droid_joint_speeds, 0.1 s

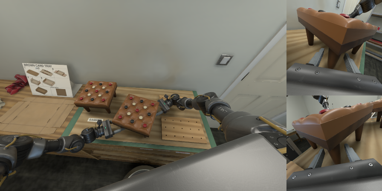R joints 53 32 -116 44 36 77 -108, 509 -209 76, -17 97 -18, 98 17 2, 64. L joints 56 30 -126 81 34 24 -120, 468 42 76, 17 -97 -17, -99 -17 -2, 64. Torso joints 899. Base. Head -16 49. Camera 126 -22 742, 63 -18 -75, -27 -96 0

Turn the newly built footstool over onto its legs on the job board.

[-0.09, 0.08, 0.40, -0.43, -0.22, 0.58, -0.08, 0.42, -0.06, 0.47, 0.27, 0.25, -0.30, 0.28, -0.25, 0.42, -0.001, 0.000, 0.000, 0.00, 0.00, 0.00]
